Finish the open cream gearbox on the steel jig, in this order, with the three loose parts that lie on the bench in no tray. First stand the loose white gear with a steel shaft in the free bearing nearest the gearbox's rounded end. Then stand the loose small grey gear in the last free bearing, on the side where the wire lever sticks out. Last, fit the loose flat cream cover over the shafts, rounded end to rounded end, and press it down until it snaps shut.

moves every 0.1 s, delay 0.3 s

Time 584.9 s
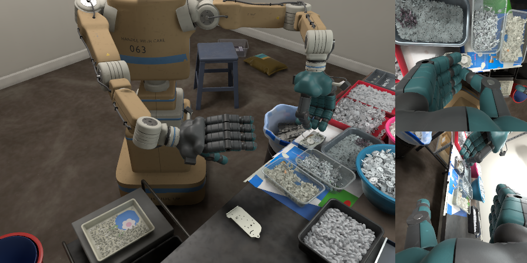C539 R531660425594531511533411468156t500404681i543593684m514593684r486593684l457593684e430633492 L599661459503596472427483433000t500509678i543490682m514490682r486490682l457490682e601605562

L499497503500495501500
L500497502500497501500
hold
L499498503
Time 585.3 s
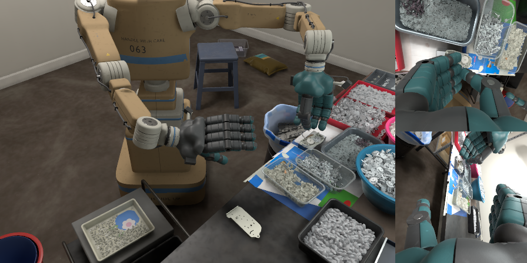C539 R531660425594531511533411468156t500404681i543593684m514593684r486593684l457593684e430633492 L599661459503596472440479423000t500509678i543490682m514490682r486490682l457490682e601605561

hold
hold
hold
hold
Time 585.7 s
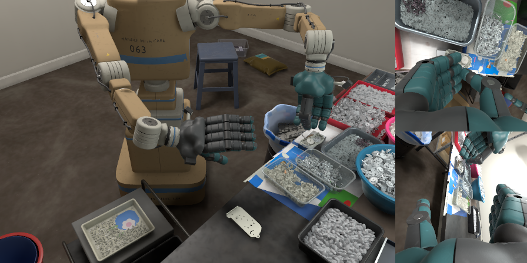C539 R531660425594531511533411468156t500404681i543593684m514593684r486593684l457593684e430633492 L599661459503596472442479422000t500509678i543490682m514490682r486490682l457490682e601606561

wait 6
L500498503500502499500
L500498502500504498500
L500498502501507498500
L500498502502509497500
L500498502502511496500
L500499502502513495500
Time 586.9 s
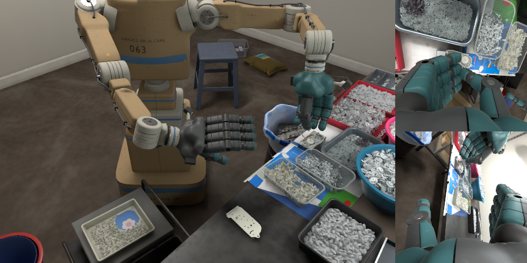C539 R531660425594531511533411468156t500404681i543593684m514593684r486593684l457593684e430633492 L599661459503596472439480423000t500509678i543490682m514490682r486490682l457490682e601606561

L500499502502514495500
L500499502503515495500
L500499502503515495500
L500499501502515495500
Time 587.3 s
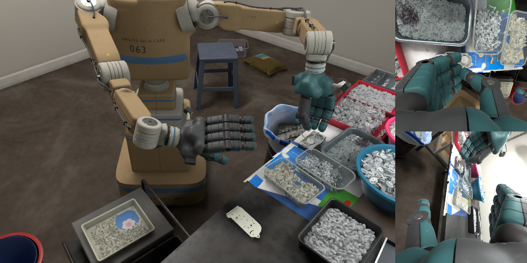C539 R531660425594531511533411468156t500404681i543593684m514593684r486593684l457593684e430633492 L599662459504597475426486434000t500509678i543490682m514490682r486490682l457490682e600610558

L500499501502515495500
R497497506499499500500 L500499502503515495500
L500499502503515494500
L500499501502515494500
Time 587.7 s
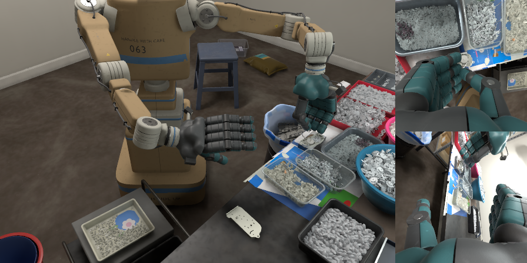C539 R531660425594531511533411468156t500404681i543593684m514593684r486593684l457593684e430633492 L599662459506597477412494453000t500509678i543490682m514490682r486490682l457490682e600614556

L500499501502515495500
L500500502503515495500
L500501501503515495500
L500501501503515495500
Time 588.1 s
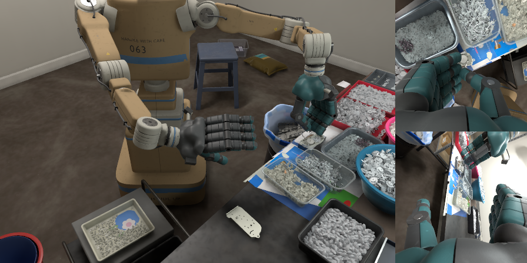C539 R531660425594531512533411469156t500404681i543593684m514593684r486593684l457593684e430632492 L600663459509598480403503475000t500509678i543490682m514490682r486490682l457490682e599617553

L500500501502514495500
L500500501502513495500
L499501501502512495500
L499501500501510496500
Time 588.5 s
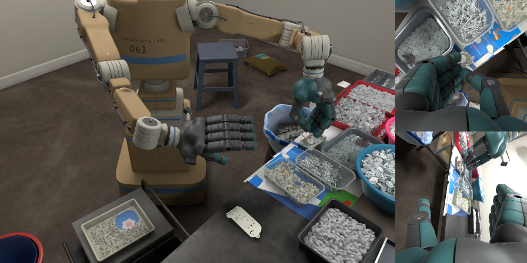C539 R531660425594531512533411469156t500404681i543593684m514593684r486593684l457593684e430632492 L600664458511598482401511498000t500509678i543490682m514490682r486490682l457490682e598621551

L500500501501508498500
L500499502501505498500
L499498501500503499500
L499498501
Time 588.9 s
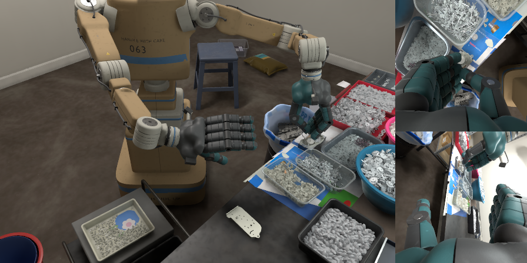C539 R531660425594531512533411469156t500404681i543593684m514593684r486593684l457593684e430632492 L600665458515597482403518517000t500509678i543490682m514490682r486490682l457490682e597623550

hold
hold
hold
hold
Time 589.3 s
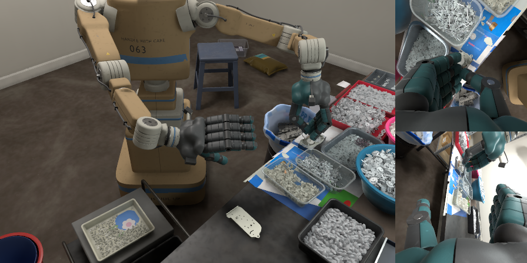C539 R531660425594531512533411469156t500404681i543593684m514593684r486593684l457593684e430632492 L600666458515597482404519522000t500509678i543490682m514490682r486490682l457490682e597624549

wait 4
L499499502
L499500501
L499500501
L499500502
L499500502
hold
